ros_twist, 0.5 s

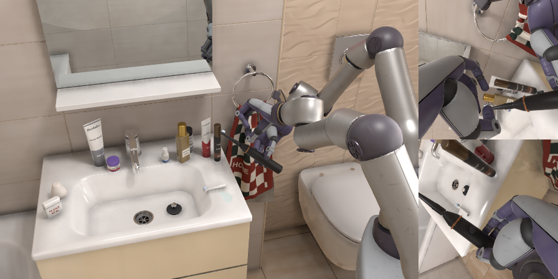R 434 -294 920, 3 96 -27, 65 -23 -73, 22, tips 17 31 137, 24 70 138, 5 70 138, -13 69 133. L 502 -275 1023, 64 8 -77, -44 86 -27, 9, tips 17 -29 113, 25 -73 114, 6 -36 98, -11 -31 88. Camera 356 778 1735, 19 -80 -57, -98 -22 -1

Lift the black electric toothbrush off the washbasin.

right_twist: {linear: {x: 0.000, y: 0.000, z: 0.000}, angular: {x: 0.00, y: 0.00, z: 0.01}}
right_gripper: {position: 0.008}
right_thumb: {thumb_x: 0.000, thumb_y: 0.000, thumb_z: 0.000}
right_index: {index_x: 0.000, index_y: 0.000, index_z: 0.000}
right_middle: {middle_x: 0.000, middle_y: 0.000, middle_z: 0.000}
right_ring: {ring_x: 0.000, ring_y: 0.000, ring_z: 0.000}
left_twist: {linear: {x: 0.004, y: -0.002, z: -0.026}, angular: {x: 0.00, y: 0.00, z: 0.00}}
left_gripper: {position: 0.009}
left_thumb: {thumb_x: 0.000, thumb_y: 0.000, thumb_z: 0.000}
left_index: {index_x: 0.000, index_y: 0.000, index_z: 0.000}
left_middle: {middle_x: 0.000, middle_y: 0.000, middle_z: 0.000}
left_ring: {ring_x: 0.000, ring_y: 0.000, ring_z: 0.000}
